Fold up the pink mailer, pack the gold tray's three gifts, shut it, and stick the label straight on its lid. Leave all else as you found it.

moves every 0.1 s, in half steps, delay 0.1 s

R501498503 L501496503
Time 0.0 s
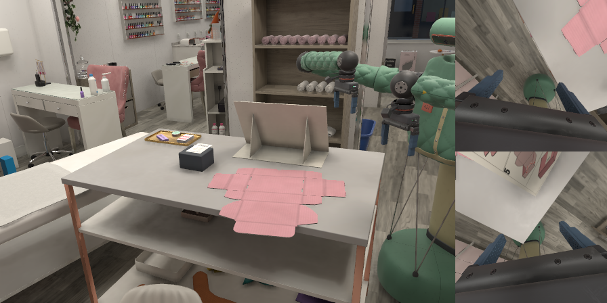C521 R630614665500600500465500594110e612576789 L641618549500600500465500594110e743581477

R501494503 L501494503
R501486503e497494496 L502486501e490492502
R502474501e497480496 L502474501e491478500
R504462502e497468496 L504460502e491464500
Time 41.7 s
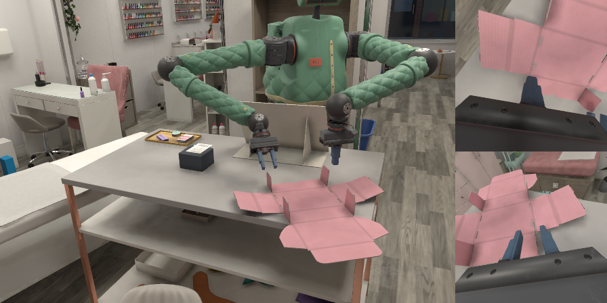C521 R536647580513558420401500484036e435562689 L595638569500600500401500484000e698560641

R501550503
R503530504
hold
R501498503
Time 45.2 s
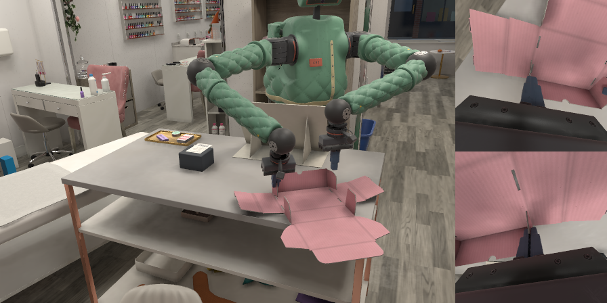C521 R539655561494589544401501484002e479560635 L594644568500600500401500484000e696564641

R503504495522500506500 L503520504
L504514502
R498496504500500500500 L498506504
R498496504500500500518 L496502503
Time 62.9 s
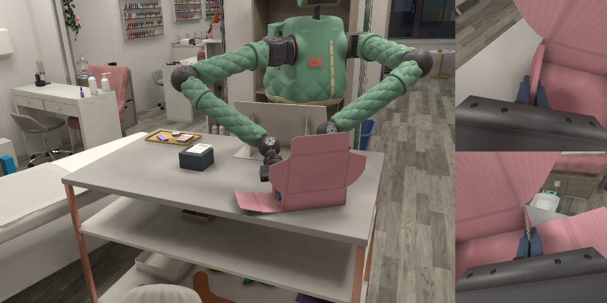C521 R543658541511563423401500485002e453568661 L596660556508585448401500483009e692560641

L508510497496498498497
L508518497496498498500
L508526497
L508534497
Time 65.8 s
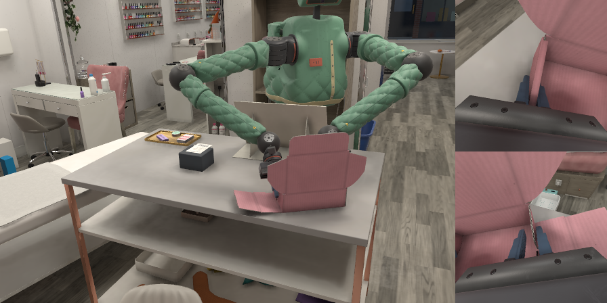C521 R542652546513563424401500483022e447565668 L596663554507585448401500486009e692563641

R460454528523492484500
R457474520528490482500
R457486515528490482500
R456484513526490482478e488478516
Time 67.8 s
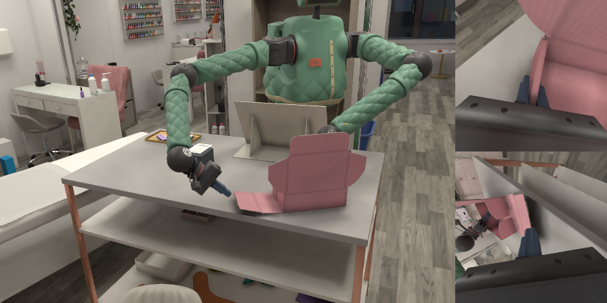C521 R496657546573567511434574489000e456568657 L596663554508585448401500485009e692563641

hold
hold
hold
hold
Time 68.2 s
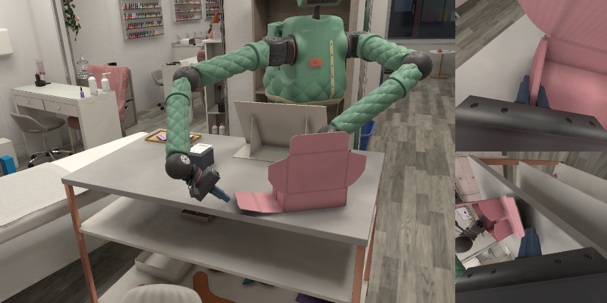C521 R496658546574567511434574490000e456568657 L596663554508585447401500485009e692563641

R530518503
R555530506501502503500e525542481
R560500509e513538491
R545452508500502500500e501506503
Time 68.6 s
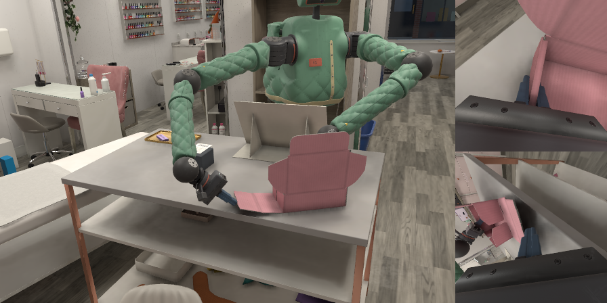C521 R504661546573568511433574491000e456572658 L596663554508585448401500485009e692563641

R547422509
R555422511500500500530
R559440510500500496500
R559456510502500492540
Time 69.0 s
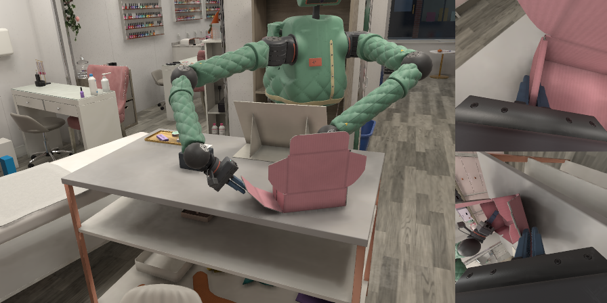C521 R515647547574567510434574491028e453567661 L596663554508585447401500485009e692563641

R555468511501500494525
R553476510501500498528e517500477
R555484511
R557492511500500500503
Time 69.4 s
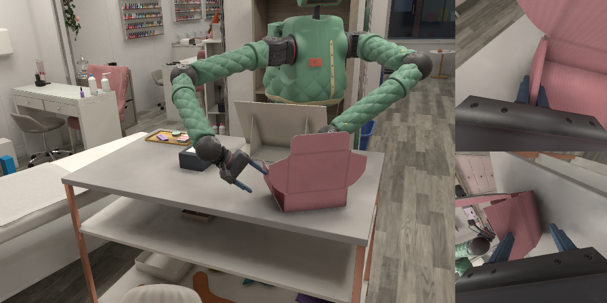C521 R526643549575565510436576492074e453566660 L596663554508585447401500485009e692563641

R557502511
R561508511500500500497
R576508512499500502500e529508467
R586506514497500505490
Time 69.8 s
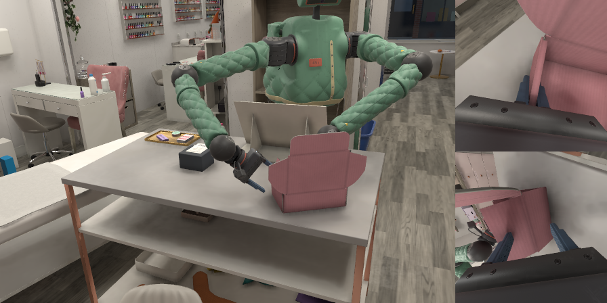C521 R539645551575565510436576492073e455567658 L596663554508585448401500485009e692563641

R561506511497500516500
R527514508496500527494
R509514504494498535500
R508516506495498538500
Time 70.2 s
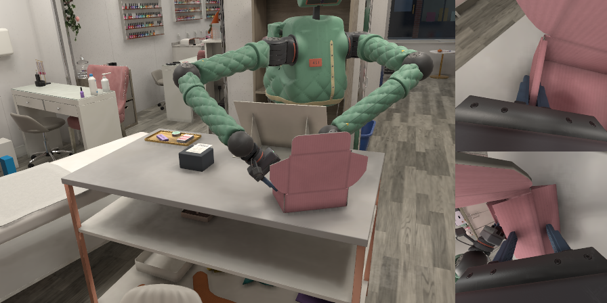C521 R546647552563577508423563490060e457563655 L597663554508585448401501485009e693563641

R509516504495500538500
R509518504496500536500e536480462
R509522504495500538500
R506526505494500537495
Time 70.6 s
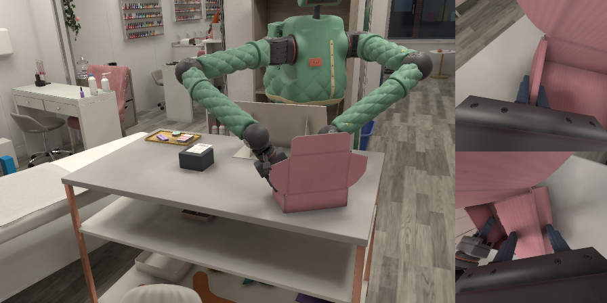C521 R547650552540592506409540488060e461557651 L597663554508585448401500485009e692562641

R506530505494500537500
R506532505495500538492
R505534504495500538500e552492452
R503538504493500534491
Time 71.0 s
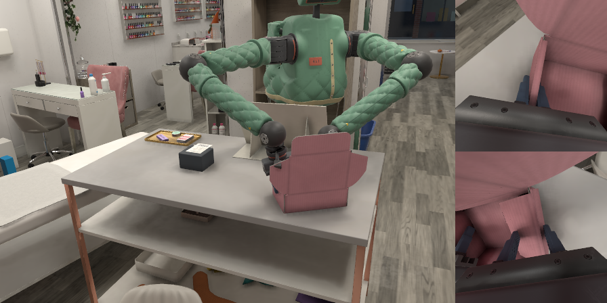C521 R546655552512599501402512487049e467553644 L597663554508585448401501485009e692563641

R499536497485500522500
R499534493474502508490
R494520490468502498500
R495512491468500493490
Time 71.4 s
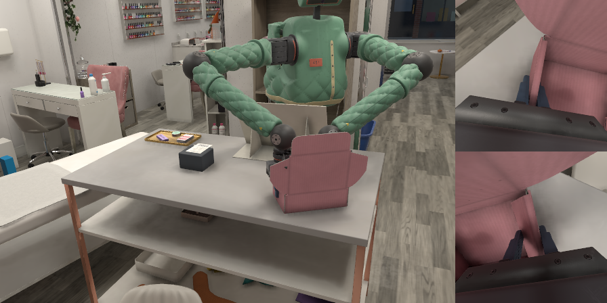C521 R545660549501599485401499486034e467553644 L597663554508585448401500485009e692563641

R492506489469500494500
R494506488467500495490e488512512
R492504485467502495500
R492504485464502496490
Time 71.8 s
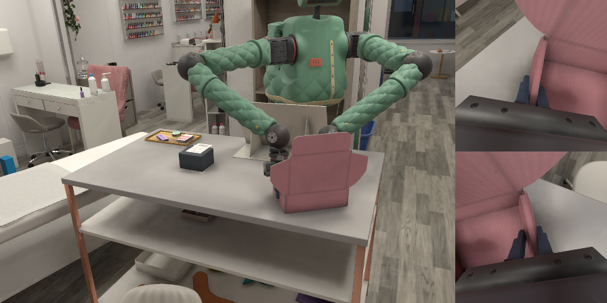C521 R544659547505594465401500486021e462554650 L597663554509585448401501484009e692563641

R493506483464502496500
R493506483466502497491
R494508488478504500500
R498510495
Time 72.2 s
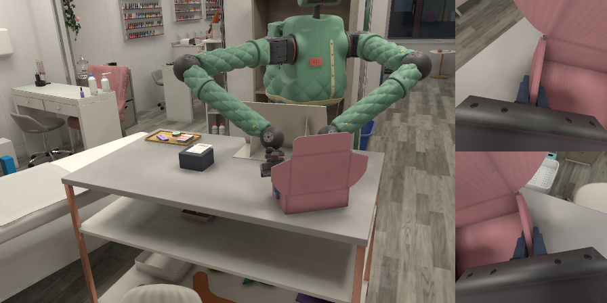C521 R542659545508585448401501485010e457557655 L597663554509585448401501484009e692563641

R499512497
R499514497497504501497
R497522496497504501505
R497530496
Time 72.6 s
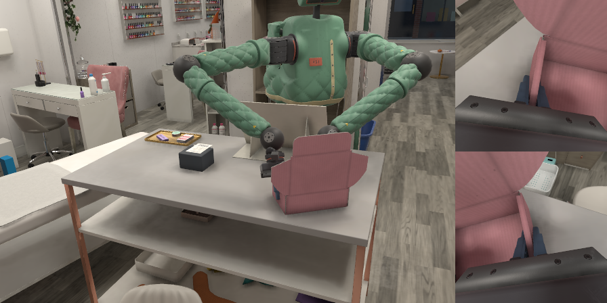C521 R542659545508584447401500485010e457557655 L597663554509585448401501483009e691563641

R496538498
R496544498
R496544498e522516477
R496540498e522512477
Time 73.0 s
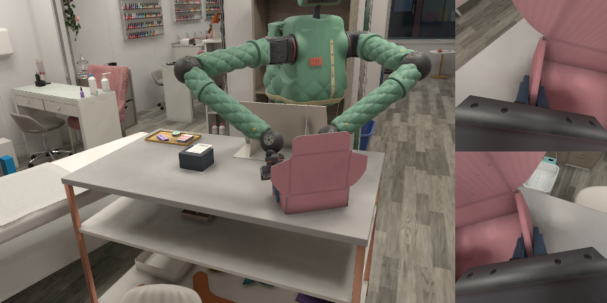C521 R543662544509584447401501485010e458558654 L597663554509585448401501483009e691563641

R496534498e521518479
hold
hold
hold
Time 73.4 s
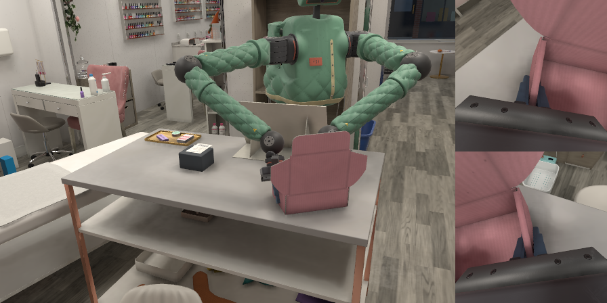C521 R543663544509584447401501485010e459558653 L597663554509585448401501483009e691563641

R500514500499502502500 L498498504497502501500
R504496502 L501492503500502500500
R511466501500500500500 L510466502500500500500
R521434501e507480494 L520434505e520468500
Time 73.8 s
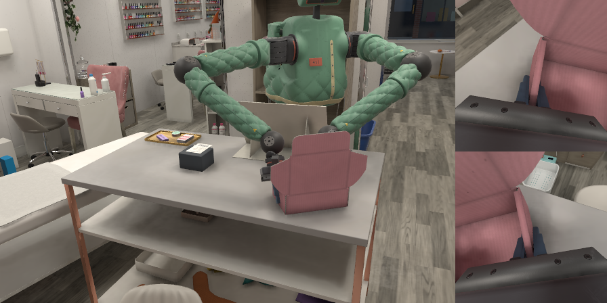C521 R543662544509585447401500485010e458557654 L598662553510585448401501483009e692562641

R540420504497498501500e515474487 L539420512499496502500e530458501
R556428502497496501500 L553428514500494500500e538462505
R567438499500494500500e525496476 L563440512502494501500e545470508
R569446495500494500500e538486463 L564446510502494501500e544474510
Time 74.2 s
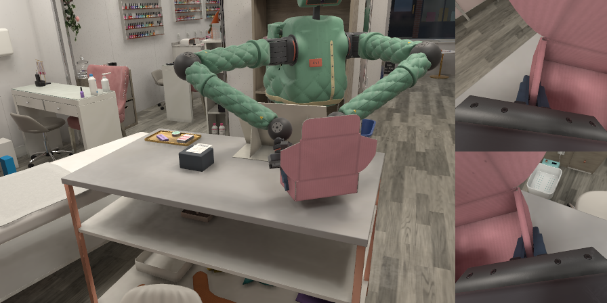C521 R553647544510584447402500481010e460553652 L608647555511585448402501480009e703551642

R571452494500494500500e545480457 L566452511502494501500e548480512
R577454497498494499500e549480452 L572454512500494500500e549480514
R578460499498494499500e547490458 L573460515502494501500e547486513
R579462498498494499500 L573462515502492501500e548486516
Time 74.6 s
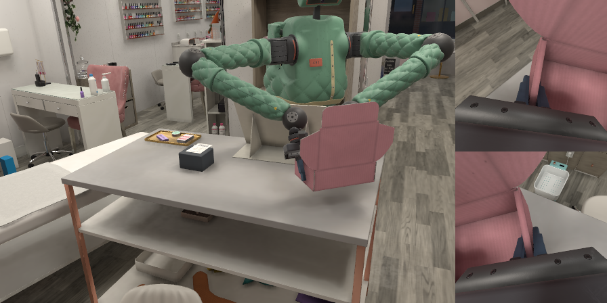C521 R568639543513584448403500476010e467548645 L622639556514585448403501475009e715544646

R581470497500492500500 L577470515502492501500e548494516
R584478496500492500500 L577478515502492501500e547494518
R587480495498492499500 L580480514500492500500
R579482498498494499500 L574480513500494500500
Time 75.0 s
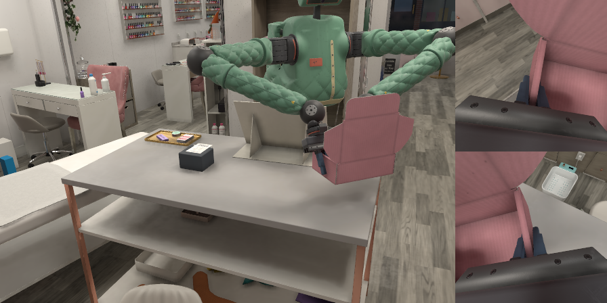C521 R585634541516585449405500470010e476546637 L638634558517585450405501469009e727540650

R551486500 L548486512500496500500
R521492501 L518492509
hold
hold
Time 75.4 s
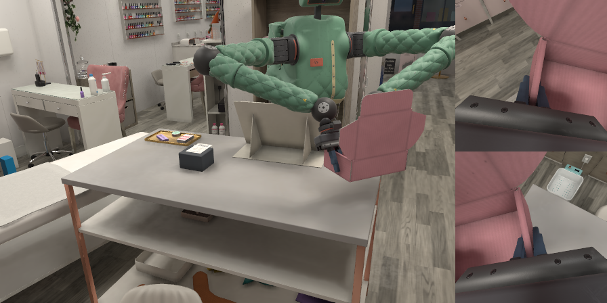C521 R592633541517584449405500468010e480546634 L644633559518585450406501467009e732539652

hold
hold
hold
B497495494
